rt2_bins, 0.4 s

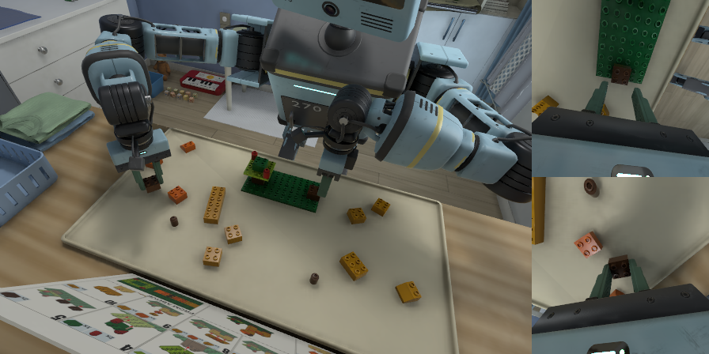R 535 -326 45, 0 0 -100, 77 -64 0, 31. L 401 62 59, 0 -1 -100, -100 2 0, 43. Base. Camera 888 47 552, -67 -18 -72, -32 94 6

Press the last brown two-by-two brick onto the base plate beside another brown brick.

0 106 179 165 127 129 155 255 121 183 132 128 129 99 135 128 128 128
